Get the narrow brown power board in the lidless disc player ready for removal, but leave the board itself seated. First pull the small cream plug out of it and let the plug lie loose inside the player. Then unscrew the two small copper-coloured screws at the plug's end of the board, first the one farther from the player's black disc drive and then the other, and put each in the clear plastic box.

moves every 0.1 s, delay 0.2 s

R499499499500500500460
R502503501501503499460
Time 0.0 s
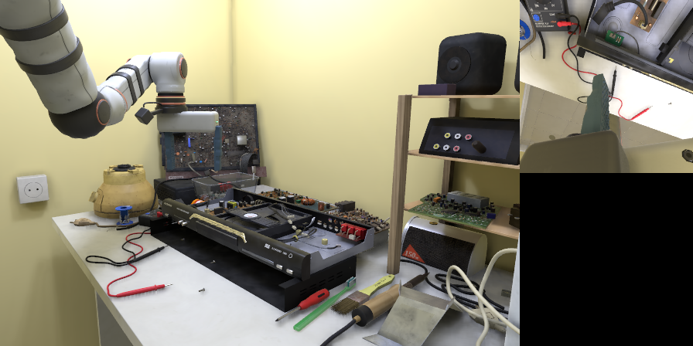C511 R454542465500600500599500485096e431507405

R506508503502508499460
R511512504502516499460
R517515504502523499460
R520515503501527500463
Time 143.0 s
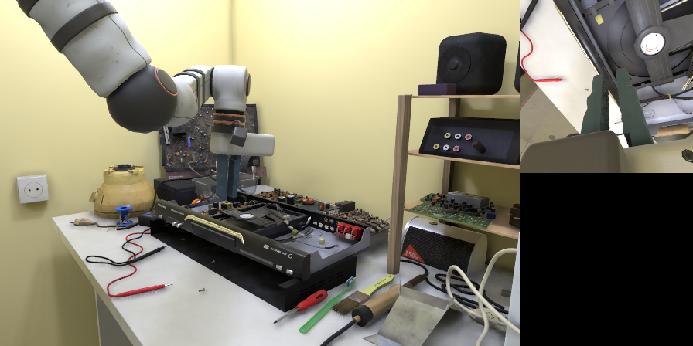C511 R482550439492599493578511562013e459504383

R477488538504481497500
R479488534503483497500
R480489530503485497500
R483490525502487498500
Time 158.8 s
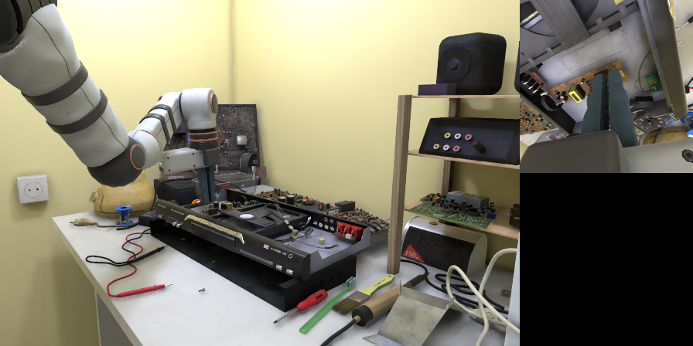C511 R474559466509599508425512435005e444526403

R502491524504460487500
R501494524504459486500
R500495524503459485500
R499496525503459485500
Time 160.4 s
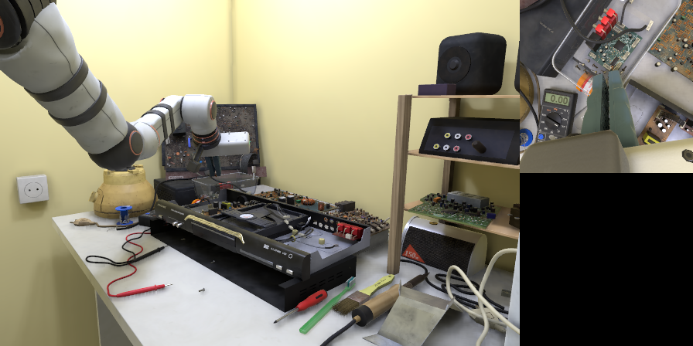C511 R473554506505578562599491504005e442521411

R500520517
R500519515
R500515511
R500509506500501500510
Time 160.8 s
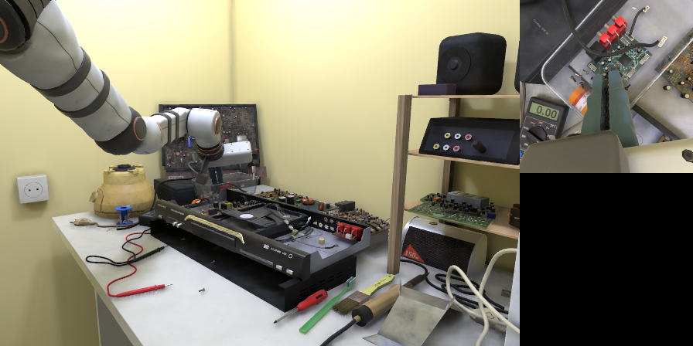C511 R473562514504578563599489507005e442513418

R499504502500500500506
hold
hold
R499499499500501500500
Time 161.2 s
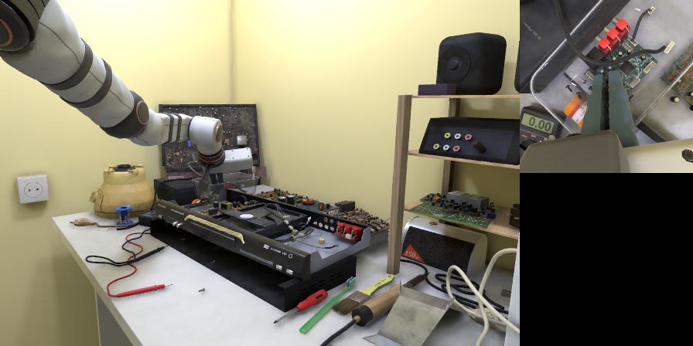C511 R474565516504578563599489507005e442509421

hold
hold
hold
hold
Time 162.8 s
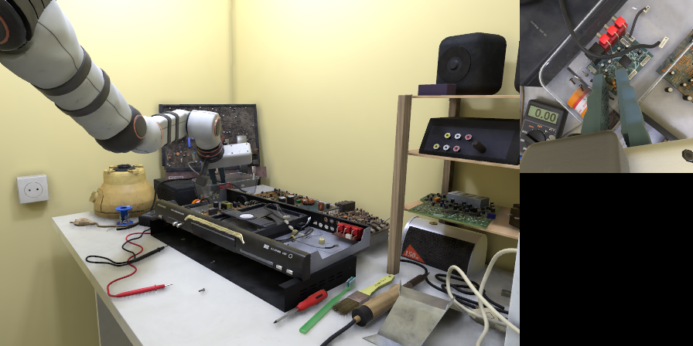C511 R473558510505578563599489506022e442518414

R488468463
R488473466
R490477471
R492483479
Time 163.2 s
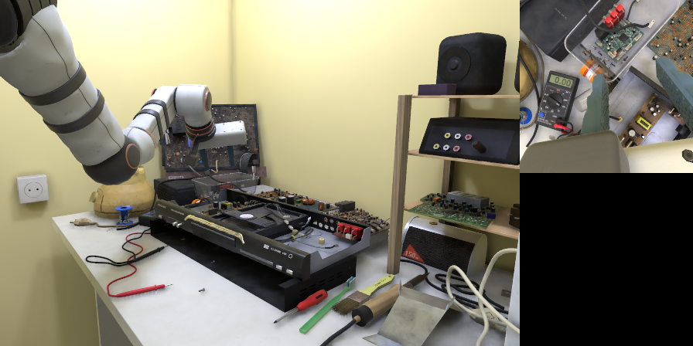C511 R469544494505577563599489506060e442528402

R494488485
R496494492
hold
hold
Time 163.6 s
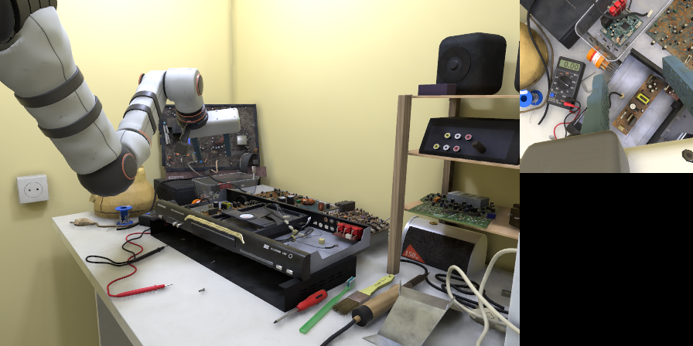C511 R467538487504577563599489507060e443530398

R499499499
hold
hold
hold
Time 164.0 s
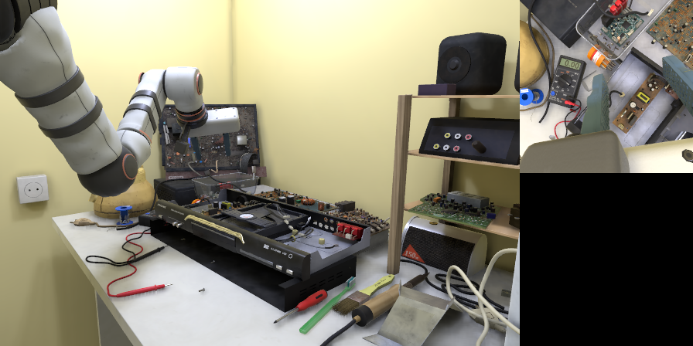C511 R467538487504578563599489507060e443530398

hold
R499499500
hold
hold
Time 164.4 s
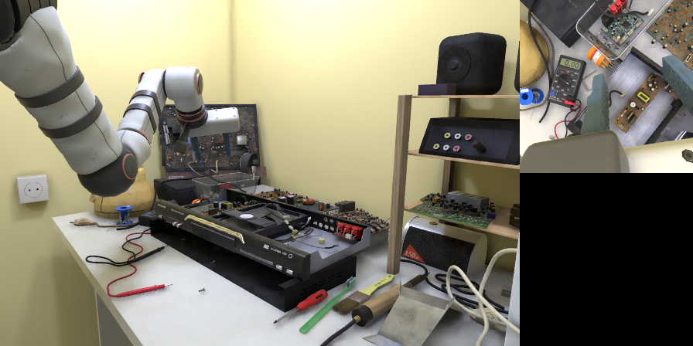C511 R467538487504578563599489507060e443530399

hold
hold
hold
hold
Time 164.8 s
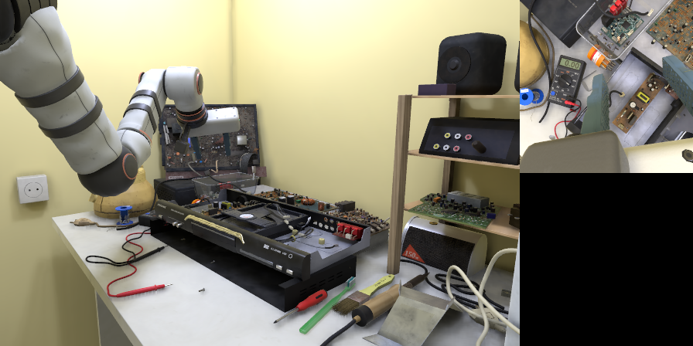C511 R467538487504578563599489507060e443529399

done
